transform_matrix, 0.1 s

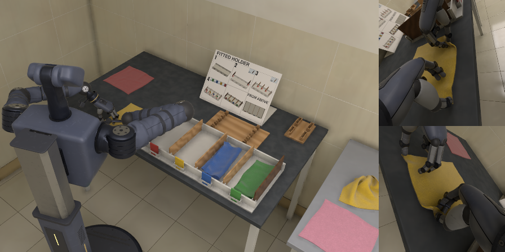R 494 -47 4, 7 3 -100, 94 33 7, 1, tips 16 40 122, 23 55 124, 6 56 123, -10 43 56, -22 41 51. L 534 98 12, 1 -3 -100, -14 99 -3, 48, tips 15 -15 124, 24 -78 125, 7 -78 125, -10 -40 66, -21 -39 60. Base. Camera -836 -724 1336, 73 19 -66, 28 -96 2
right matrix: -0.335 0.940 0.068 0.494 0.942 0.334 0.025 -0.047 0.001 0.072 -0.997 0.004; gripper: 0.001; thumb: 0.016 0.040 0.122; index: 0.023 0.055 0.124; middle: 0.006 0.056 0.123; ring: -0.010 0.043 0.056; little: -0.022 0.041 0.051
left matrix: -0.990 -0.139 0.007 0.534 -0.139 0.990 -0.029 0.098 -0.003 -0.030 -1.000 0.012; gripper: 0.048; thumb: 0.015 -0.015 0.124; index: 0.024 -0.078 0.125; middle: 0.007 -0.078 0.125; ring: -0.010 -0.040 0.066; little: -0.021 -0.039 0.060
base: 0.000 0.000 0.000

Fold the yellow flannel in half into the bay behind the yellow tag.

right matrix: -0.332 0.941 0.070 0.496 0.943 0.332 0.023 -0.048 -0.001 0.073 -0.997 0.000; gripper: 0.000; thumb: 0.017 0.052 0.117; index: 0.022 0.051 0.122; middle: 0.006 0.052 0.121; ring: -0.011 0.044 0.056; little: -0.021 0.042 0.052
left matrix: -0.991 -0.132 0.006 0.535 -0.132 0.991 -0.028 0.098 -0.002 -0.029 -1.000 0.005; thumb: 0.015 -0.016 0.124; middle: 0.006 -0.079 0.125
